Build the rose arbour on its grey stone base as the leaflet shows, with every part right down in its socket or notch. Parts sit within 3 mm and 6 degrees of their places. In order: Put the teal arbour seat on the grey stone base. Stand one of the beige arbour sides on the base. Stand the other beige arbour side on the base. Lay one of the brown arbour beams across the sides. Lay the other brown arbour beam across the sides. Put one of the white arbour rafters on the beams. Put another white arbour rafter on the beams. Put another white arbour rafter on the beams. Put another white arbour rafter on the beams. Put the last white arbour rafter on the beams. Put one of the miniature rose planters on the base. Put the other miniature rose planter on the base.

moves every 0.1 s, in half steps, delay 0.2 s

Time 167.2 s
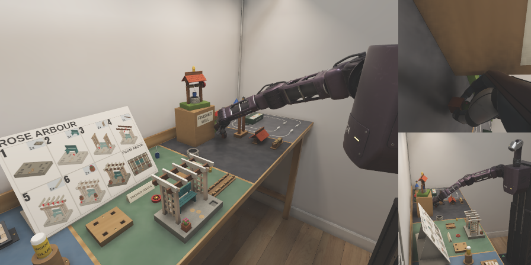C523 R531613516546582535439500580008t513526605i513556606m506537563r492534555l482533550e574545447

Rt501516494i502485495m500500497r500500497l501500498
Rt502518493i503482494
Ri503482494m500500497l501500498
R501492497m500500497r500500498l500500498
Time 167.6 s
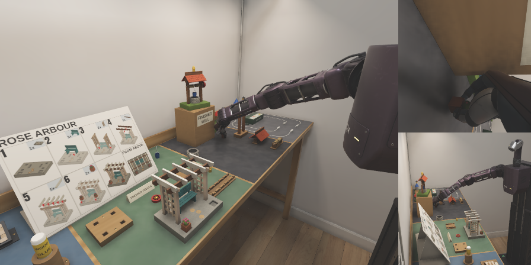C523 R531613516546582535439500580006t513528604i513555605m506537560r492534553l483533549e574545447

R501488497r500500498e501486504
R501482497m500500497r500500498l500500498
R501480497
R501484497i501482493m500500497r500500498l500501498
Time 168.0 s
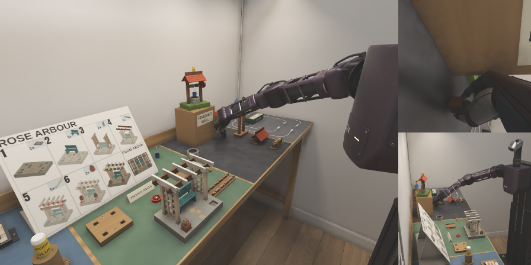C523 R531612516546582535439500579006t513528604i514555605m506537557r492534551l482533547e575543448

hold
R501496496
Rt502517494m500501498r500501498l500501498
hold
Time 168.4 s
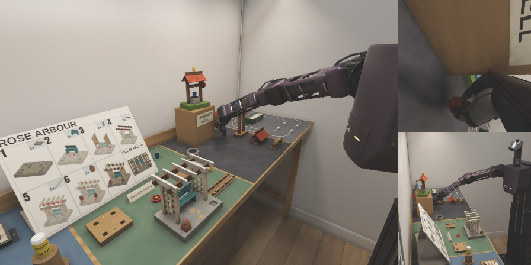C523 R531610516546582535439500580006t513527604i513554605m506537555r492534549l482534545e576542449

hold
Ri503483494l501499501
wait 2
Rl501499501
Rl501499501
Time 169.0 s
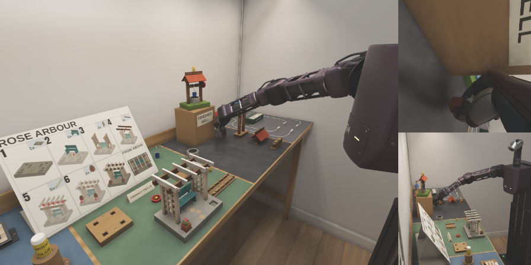C523 R531610516546582535439500580006t513527604i513554605m506538553r492535548l483533545e576542449

Rr499500500
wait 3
R504480494501498502500
R508462487501492502500
R518442473500480500500
R525438457500468500500
R530436447500462500500
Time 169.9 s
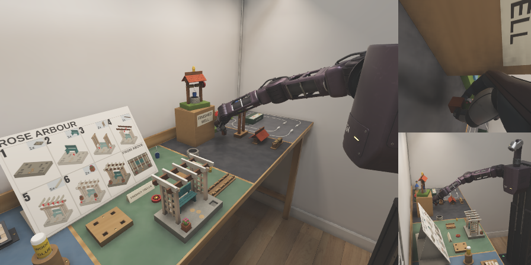C523 R532606515544582536437499578006t513527604i513554605m506538553r492534548l483532545e583537453

R530440441500458500500
R525444438500456500500
R520450440500456500500
R512454443500456500500
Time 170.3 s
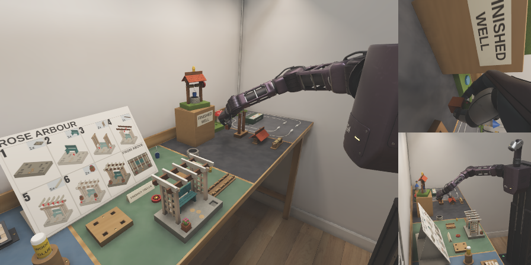C523 R537594506533582547420499559006t513527604i513554605m506538553r492534548l483532545e603528458

R507460447500456500500
R499466449500456500500
R494470453500456500500
R489476457500456500500
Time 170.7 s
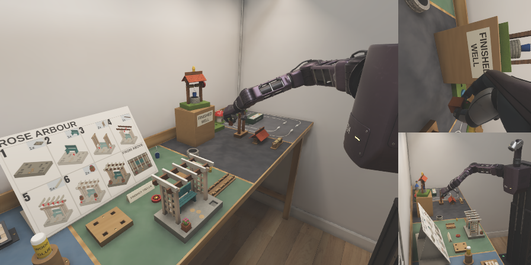C523 R538586495519582555406499534006t513527604i513554605m506538553r492534548l483532545e615524458

R486480460500456500500
R485484463500456500500
R483488464500456500500
R486492465498456501500
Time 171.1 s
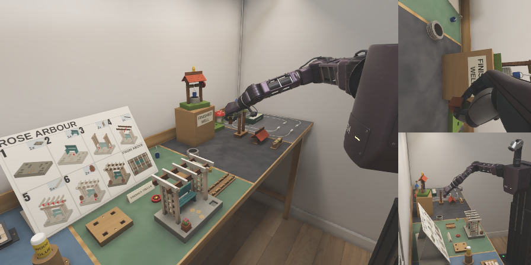C523 R536582488502581558400499506006t513527604i513554605m506538553r492534548l483532545e621522457

R486496465498456501500
R489502468500456500500
R491508467500456500500
R496516470500456500500
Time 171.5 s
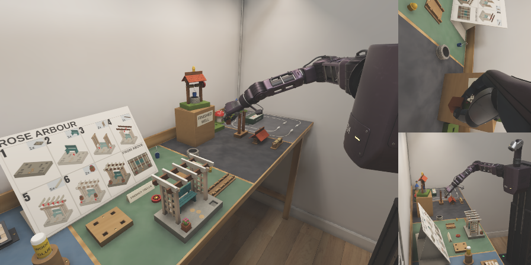C523 R533580481486582556403499477006t513527604i513554605m506538553r492534548l483532545e623522456

R502520470500456500500
R509528465500456500500
R513534459500454500500
R515540446501456502500
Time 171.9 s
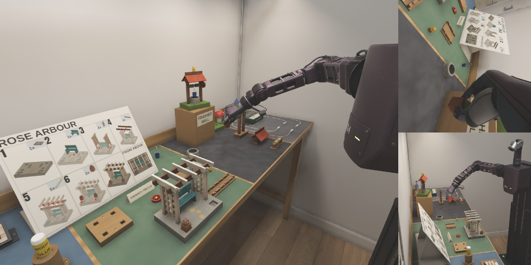C523 R532584476470582550413499450006t513527604i513554605m506538553r492534548l483532545e624522456

R514546430501456502500
R506546409500464500500
R499542394500472500500
R494530403500484500500
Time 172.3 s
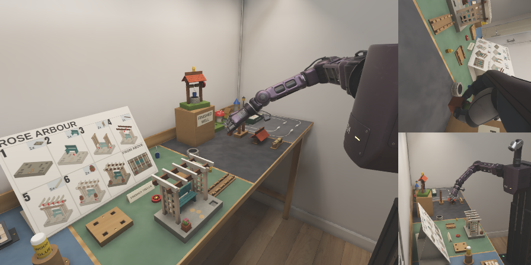C523 R534592466457581540430498428006t513527604i513554605m506538553r492534548l483532545e624523456

R490518423
R488508436
R487506439
R484508429499500498500
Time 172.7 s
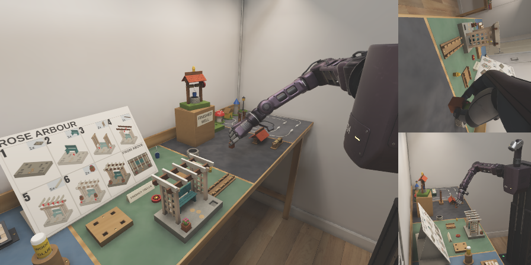C523 R533597449454581535438498422006t513527604i513554605m506538553r492534548l483532545e621525457

R477510417
R474510405
R468506397
R463504388
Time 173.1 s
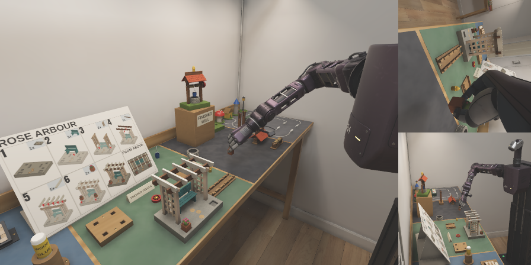C523 R530599436454582535438499422006t513527604i513554605m506538553r492534548l483532545e616530457

R459504383501500502500
R458506379
R458506379e412570473
R458506379e405570463
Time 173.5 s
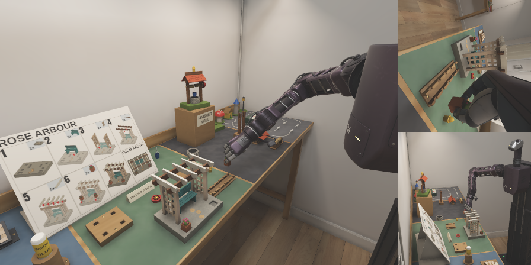C523 R523600415454582535438499422006t513527604i513554605m506538553r492534548l483532545e604542455

R456506380e401568454
R457508384e406566444
R461510395e418558440
R470514413e436548444
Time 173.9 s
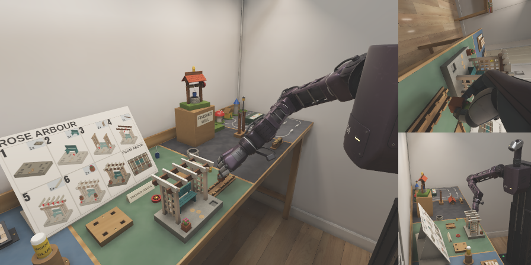C523 R515602392454582535438498422006t513527604i513554605m506538553r492534548l483532545e585555446

R479520440e458536458
R488524464
R495518485
hold
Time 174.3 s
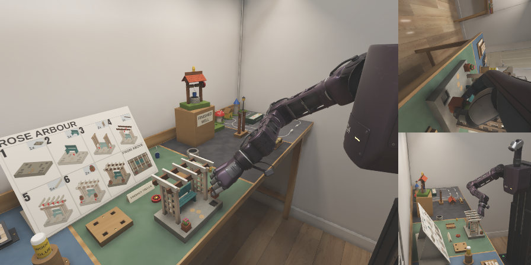C523 R509605377454582535438499422006t513527604i513554605m506538553r492534548l483532545e576563438

hold
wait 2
R500502500500498500500
R502506499
R502510499
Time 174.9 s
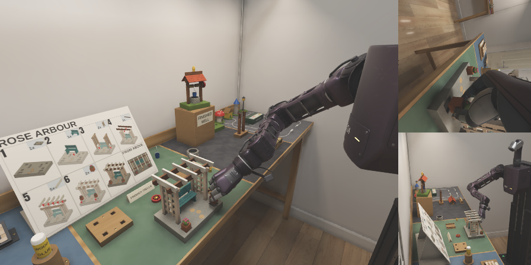C523 R509607376454582535438498422006t513527604i513554605m506538553r492534548l483532545e576564437

R501510497
R499510498
R499512498
R501512497
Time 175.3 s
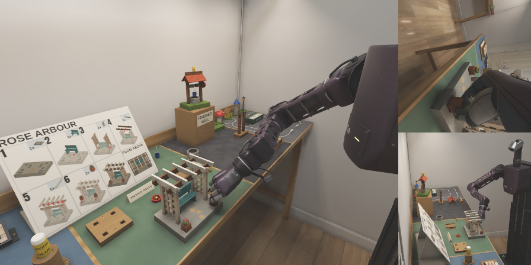C523 R509608377454582535438498421006t513527604i513554605m506538553r492534548l483532545e576564437

R501510497
hold
hold
Rt502513496i502487496l500500501
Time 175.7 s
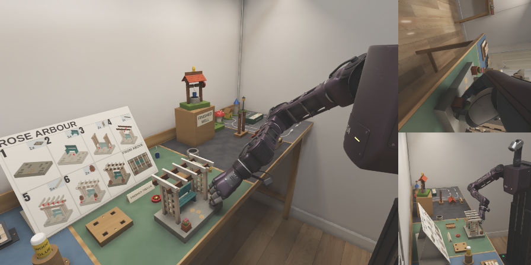C523 R509610376453582534438498421006t512527604i513554605m506538553r492534548l483532545e577565437

R499500498t501504499i501495499l500500501
Rt500499500i500501500l501500500
Rt500497500i500503500l501500500
Rt500495500i500505500
Rt500492500i500507500m500499504r500499502l500500501
Ri500504500m500500505r500499505
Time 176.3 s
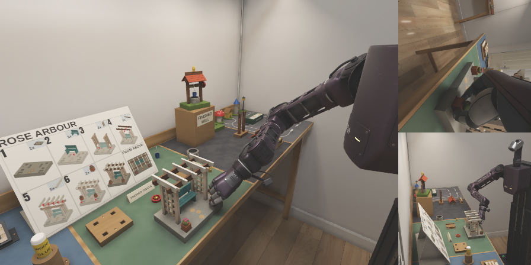C523 R509610376454582535438498421011t512524604i513557605m506538553r491534548l483533545e577565437

Rt500496500i500501500m500500505l500501503
Rm500500505l500500503
R505490496t501492500i500507500m500499504r500500502
R510474492m500499504r500500502
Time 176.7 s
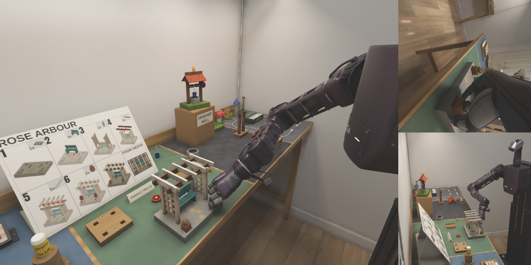C523 R509610376454582534438498421019t512518604i513561605m506537558r492533553l482533548e577565437

R515454482l500500501
R519434468t500497500l500500501
R516426450r500500501
R507428430
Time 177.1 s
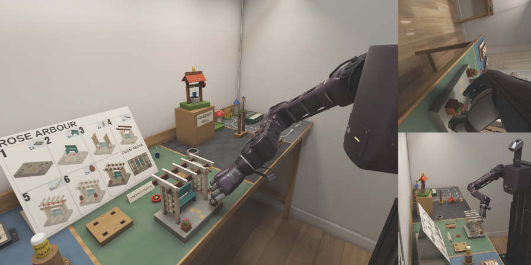C523 R511603374454582534438498421029t513511604i513568605m506536562r492533555l482532549e575564437

R501444423e433504447
R500460432e436498450
R501472442e417448469
R501478453e398398480
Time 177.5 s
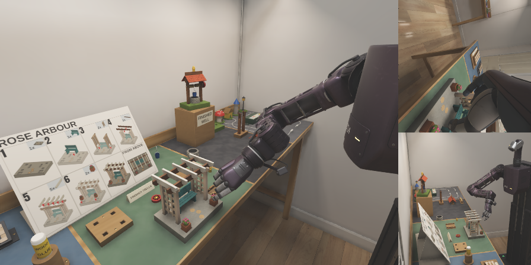C523 R512591361454582534438498421030t513510604i513568605m506536562r492533555l482532550e564564428

R500482464e396370481
R501490478502500499500e432404481
Re470454487
hold
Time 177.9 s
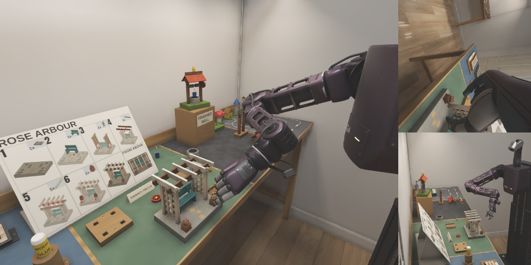C523 R512588354453581535439498421030t513510604i513568605m506536562r492533555l482532550e547545424

R501500497
hold
hold
hold
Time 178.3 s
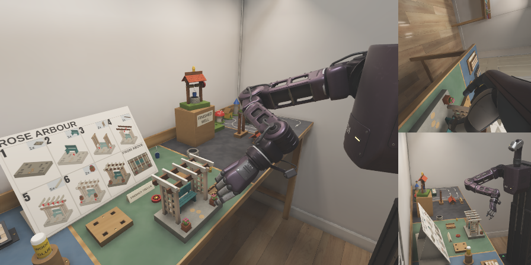C523 R512588354453581535438499421030t513510604i513568605m506536562r492533555l482532550e546544424

R501502497
R501502497
hold
hold
hold
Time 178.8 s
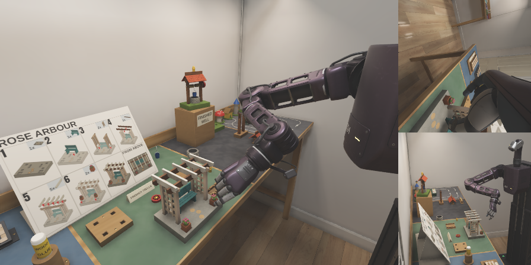C523 R512588354453581535439499421030t513510604i513568605m506536562r492533555l482532550e546544424

hold
hold
hold
hold
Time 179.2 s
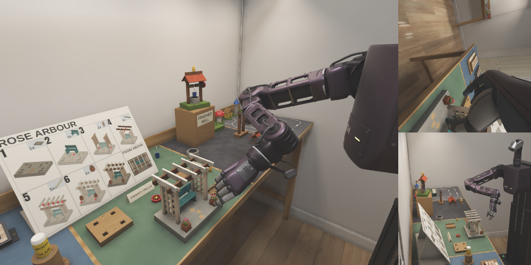C523 R512588354453581535439499421030t513510604i513568605m506536562r492533555l482532550e546544424

hold
hold
